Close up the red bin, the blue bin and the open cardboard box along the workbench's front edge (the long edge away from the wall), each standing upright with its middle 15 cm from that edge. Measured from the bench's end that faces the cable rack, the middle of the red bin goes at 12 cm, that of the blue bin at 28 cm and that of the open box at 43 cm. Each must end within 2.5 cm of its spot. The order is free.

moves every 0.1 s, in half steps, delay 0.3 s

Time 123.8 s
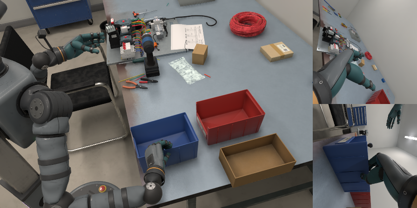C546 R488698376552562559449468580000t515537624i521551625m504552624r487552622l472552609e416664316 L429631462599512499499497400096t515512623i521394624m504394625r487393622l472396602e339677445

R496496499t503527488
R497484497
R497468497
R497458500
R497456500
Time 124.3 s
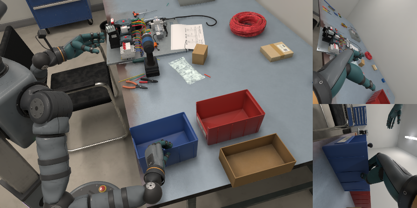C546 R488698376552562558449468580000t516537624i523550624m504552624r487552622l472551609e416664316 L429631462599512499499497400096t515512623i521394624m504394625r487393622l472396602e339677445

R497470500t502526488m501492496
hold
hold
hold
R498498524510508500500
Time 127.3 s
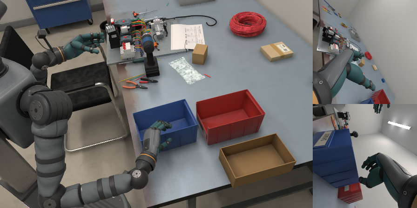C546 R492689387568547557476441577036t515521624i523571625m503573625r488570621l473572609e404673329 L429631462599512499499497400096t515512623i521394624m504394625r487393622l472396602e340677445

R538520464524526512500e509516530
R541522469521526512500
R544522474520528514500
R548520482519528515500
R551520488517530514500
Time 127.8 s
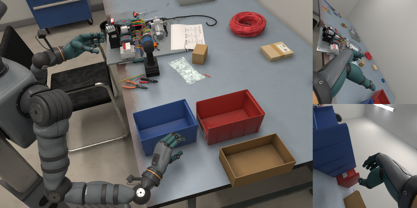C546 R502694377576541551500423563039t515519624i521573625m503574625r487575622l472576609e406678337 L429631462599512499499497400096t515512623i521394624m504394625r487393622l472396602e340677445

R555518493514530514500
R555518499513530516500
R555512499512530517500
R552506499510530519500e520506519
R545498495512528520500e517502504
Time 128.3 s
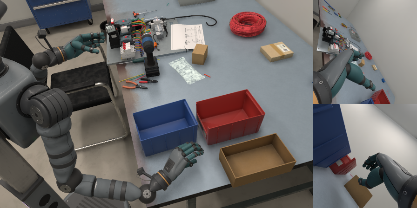C546 R518701373582545536526415546039t515519624i521573625m503574625r487575622l472576609e412682347 L429631462599512499499497400096t515512623i521394624m504394625r487393622l472396602e339677445

R540492489512526523500
R535484482510524526500
R532478480510522526500
R537482483509516523500
R540492489508510519500
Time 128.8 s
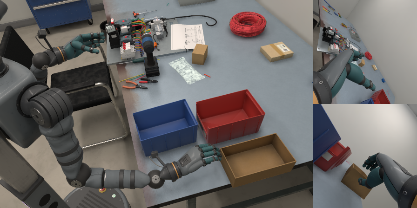C546 R531702371578559520553420526039t515519624i521573625m503574625r487575622l472576609e418682345 L429631462599512499499497400096t515512623i521394624m504394625r487393622l472396602e340677445

R525498495503506513500
R505498497
hold
hold
R503514500t500503500i500498500m501498500r500497500l500497500
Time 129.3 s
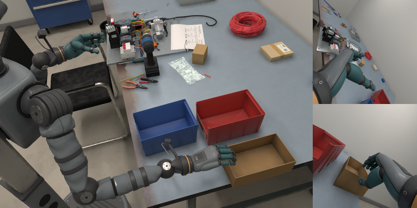C546 R540700367569571516569429515039t515519624i521573625m503574625r487575622l472576609e429673330 L430631462599512499499497400096t515512623i521394624m504394625r487393622l472396602e339677445

R510532500t500505500i500496500m501496500r500495500l500495500
R512538502m500496500r500495500l500495500
R510536503t500504500i500496500m500496500r500495500l500495500
R506528502t500504500i500496500m500496500r500495500l500495500
R503518503i500496500m500496500r500495500l500495500
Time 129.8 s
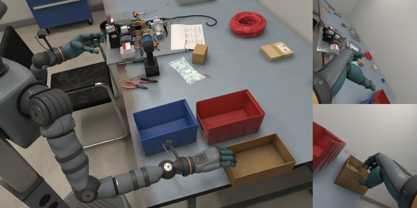C546 R541704367569571516569429515033t515523624i521571625m504571625r487571622l472573609e429677337 L429631462599512499499497400096t515512623i521394624m504394625r487393622l472396602e339677445

Rt500504500i500496500m500496500r500495500l500495500
R498500499t500504500i500496500m500496500r500495500l500495500
Rt500504500i500496500m500496500r500495500l500495500
Rt499504500i500496500m500496500r500495500l500495500
Rt499499500i500496500m500496500r500495500l500500499
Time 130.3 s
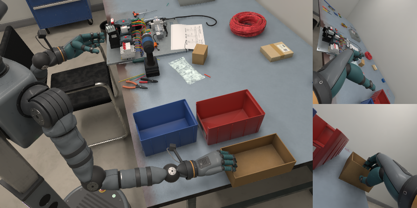C546 R543710368569570516569429515021t515528624i521565625m504565625r487563622l473565609e430680344 L429631462599512499499497400096t515512623i521394624m504394625r487393622l472396602e339677445

Ri500496500m500496500r500495500l500501500
Ri500496500m500496500r500495500
Ri500496500m500496500r500497500
Ri500495500m500495500r500500499
Ri500495500m500495500
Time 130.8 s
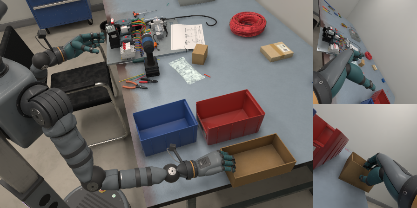C546 R543710368569571516569429515014t515529624i521558625m504559625r487556622l472564609e430680344 L429631462599512499499497400096t515512623i521394624m504394625r487393622l472396602e339677445

Ri500500499m500495500
R497500500t501506499i500497499m500501500l500499500
Rt501510498i500495498m500501499l500498500
Rt501513497i500494498m500500499r501499500
Ri499493497m500499499l501498499
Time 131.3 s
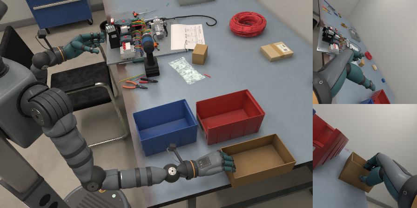C546 R543710368569571516569429515010t515528624i521555625m504552625r487556621l472563610e430680344 L429631462599512499499497400096t515512623i521394624m504394625r487393622l472396602e339677445

R497496500i499493498m500498499l501497499
R498482499t501511497r500498499
R498468499501498498500r500499500l500499500
R498456499501496498500t501511497i500493498
R497456500501494498500
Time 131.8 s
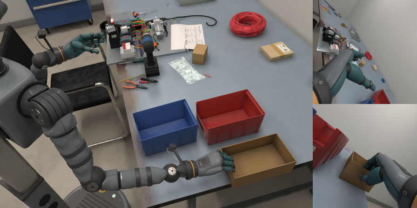C546 R543709368569571516569430515006t515532624i521554625m504552624r488555621l473561609e430679342 L429631462599512499499497400096t515512623i521394624m504394625r487393622l472396602e339677445

R497470500
R497488500
hold
hold
R484474497e492490481
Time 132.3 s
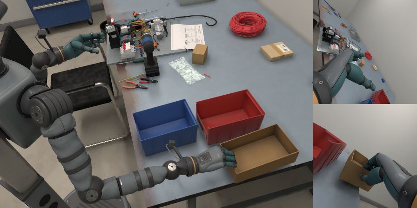C546 R543701368568571518569429517005t515532624i521553625m504552624r488555622l472562609e432674332 L429631462599512499499497400096t515512623i521394624m504394625r487393622l472396602e339677445

R468450498500502497500
R456430500500506497500m500498500l500499500
R448416507501508498500
R449410518500510500500t501510498r500499499e501452449
R453410526500510500500l500499500e508464468
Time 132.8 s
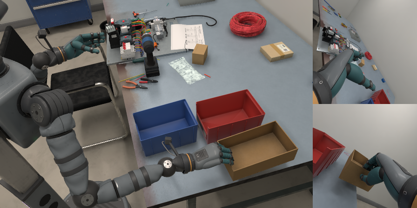C546 R538692368569570516568429516005t515532624i521553625m504552624r488555622l472562609e429669323 L429631462599512499499497400096t515512623i521394624m504394625r487393622l472396602e339677445

R451418540500510500500e514482489
R446432557500508500500e522500508
R440454570500506500500t501509497r500501500l500499500e524520527
R441476578502506501500
R443488583
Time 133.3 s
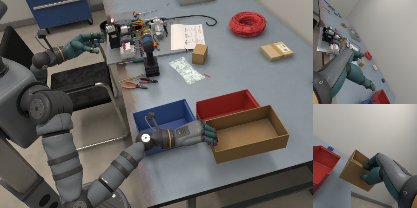C546 R526672375570571511570429510004t515533625i521553625m504551625r488554621l472561609e431660315 L429631462599512499499497400096t515512623i521394624m504394625r487393622l472396602e339677445

R445494587499500502500
R445496587499496502500
R445496587500494503500
R443498585500494503500
R440496586500492503500
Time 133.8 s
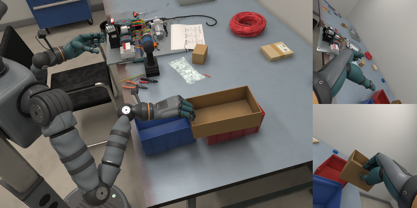C546 R509667400569572509572431508004t515532624i521553625m504551625r488555621l472561609e440670331 L429631462599512499499497400096t515512623i521394624m504394625r487393622l472396602e340677445

R437498583500492503500e490532585
R435500579499492502500e481528583
R430502577499492502500
R425502573500492503500
R423504569500492503500
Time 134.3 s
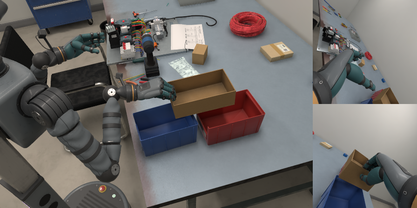C546 R492667424566574512573433513004t515532624i521553625m504551625r488555621l472561609e440679354 L429631462599512499499497400096t515512623i521394624m504394625r487393622l472396602e340677445

R421508565502492501500
R419518558500494500500
R421532549499496502500
R432556532
R445578517502498501500
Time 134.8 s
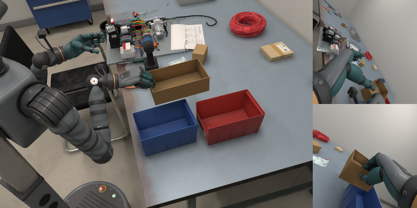C546 R471669443564575516573434518004t515532624i521553625m504551625r488555621l472561609e429683372 L429631462599512499499497400096t515512623i521394624m504394625r487393622l472396602e340677445

R454590499
R462594487e483504468
R464590484500502500500i499495498m500498499l501499500e485502475
R467582483500504500500e480502486
R476564488500504500500e484502495
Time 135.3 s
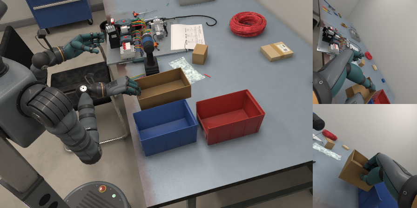C546 R456691447563576517574435519004t515532624i521552625m504551625r488555621l472561609e421685368 L429631462599512499499497400096t515512623i521394624m504394625r487393622l472396602e340677445

R487546494e492500501
R494534498
R498526496
R500514497
hold
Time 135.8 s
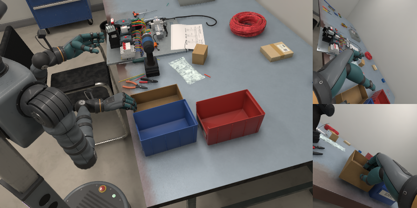C546 R451707445563576515574435517004t515532624i521553625m504551625r488555621l473560610e417685366 L429631462599512499499497400096t515512623i521394624m504394625r487393622l472396602e340677445

hold
hold
R498502499t500505499i500498499m500499499
Rt499500500i500499500m500499500
Rt500499500i500501500m500501500r500501500l500501500
R500498497t500498500i500501500m500502500r500502500l500502500
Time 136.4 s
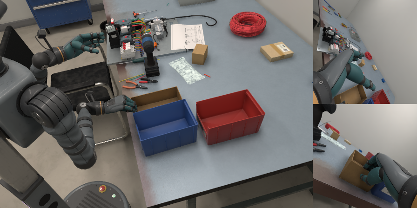C546 R451709444563576515574435518004t515532624i521553625m504551625r488555621l473560610e417685366 L429631462599512499499497400096t515512623i521394624m504394625r487393622l472396602e340677445

R500484497t500498500i500502500m500503500r500503500l500503500
R500468497t500497500i500503500m500503500r500504500l500503500
R498458499t500493500i500511500m500511500r500509500l500507500
R498456499t500488500i500516500m500513500r500509500l500511500
R500464497i500515500m500517500r500513501l500511499
